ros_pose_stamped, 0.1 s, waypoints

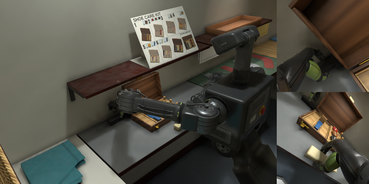R 350 -60 36, 5 -8 -100, 100 -7 5, 35, tips 15 21 124, 24 71 125, 6 71 125, -10 40 60, -21 40 55. L 685 153 61, 13 -1 -99, -99 8 -13, 50, tips 15 -14 124, 24 -79 125, 7 -80 125, -10 -40 66, -21 -39 60. Base. Camera -369 923 913, 65 -59 -48, -70 -72 -6
right_pose: {position: {x: 0.3496, y: -0.0602, z: 0.0356}, orientation: {x: 0.731, y: 0.681, z: -0.009, w: 0.045}}
right_gripper: {position: 0.0347}
right_thumb: {thumb_x: 0.0151, thumb_y: 0.0211, thumb_z: 0.1241}
right_index: {index_x: 0.0241, index_y: 0.0705, index_z: 0.1252}
right_middle: {middle_x: 0.0065, middle_y: 0.0711, middle_z: 0.1248}
right_ring: {ring_x: -0.0096, ring_y: 0.0405, ring_z: 0.0600}
right_little: {little_x: -0.0209, little_y: 0.0396, little_z: 0.0545}
left_pose: {position: {x: 0.6853, y: 0.1529, z: 0.0607}, orientation: {x: -0.678, y: 0.732, z: -0.047, w: 0.044}}
left_gripper: {position: 0.0502}
left_thumb: {thumb_x: 0.0147, thumb_y: -0.0143, thumb_z: 0.1242}
left_index: {index_x: 0.0238, index_y: -0.0793, index_z: 0.1255}
left_middle: {middle_x: 0.0066, middle_y: -0.0796, middle_z: 0.1253}
left_ring: {ring_x: -0.0100, ring_y: -0.0403, ring_z: 0.0659}
left_little: {little_x: -0.0214, little_y: -0.0389, little_z: 0.0597}
base: {forward: 0.0000, left: 0.0000, turn_left: 0.000}

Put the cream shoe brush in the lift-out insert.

right_pose: {position: {x: 0.3497, y: -0.0598, z: 0.0419}, orientation: {x: 0.730, y: 0.682, z: -0.013, w: 0.040}}
right_gripper: {position: 0.0204}
right_thumb: {thumb_x: 0.0170, thumb_y: 0.0404, thumb_z: 0.1192}
right_index: {index_x: 0.0227, index_y: 0.0596, index_z: 0.1228}
right_middle: {middle_x: 0.0060, middle_y: 0.0616, middle_z: 0.1220}
right_ring: {ring_x: -0.0096, ring_y: 0.0410, ring_z: 0.0574}
right_little: {little_x: -0.0208, little_y: 0.0402, little_z: 0.0527}
left_pose: {position: {x: 0.6849, y: 0.1531, z: 0.0609}, orientation: {x: -0.684, y: 0.727, z: -0.045, w: 0.045}}
left_gripper: {position: 0.0512}
left_thumb: {thumb_x: 0.0148, thumb_y: -0.0135, thumb_z: 0.1239}
left_index: {index_x: 0.0237, index_y: -0.0798, index_z: 0.1254}
left_middle: {middle_x: 0.0066, middle_y: -0.0798, middle_z: 0.1256}
left_ring: {ring_x: -0.0101, ring_y: -0.0403, ring_z: 0.0656}
left_little: {little_x: -0.0212, little_y: -0.0389, little_z: 0.0597}
base: {forward: 0.0006, left: -0.0001, turn_left: 0.000}
